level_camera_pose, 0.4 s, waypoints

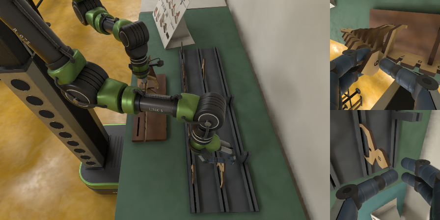R 136 658 270, 50 85 -15, 87 -49 10, 5, tips 0 9 136, 12 31 147, -12 31 146. L -124 618 650, 0 85 53, 1 53 -85, 11, tips 0 0 141, 12 -27 147, -12 -27 147. Base. Camera 810, -5 80 59, 100 7 0
R534665317550585485587451510005t500500500i500500500m500500500 L469654413500585553501553415011t500500500i500500500m500500500 B500500500

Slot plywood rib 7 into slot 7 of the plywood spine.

L470643412502585553498553415011m500500501
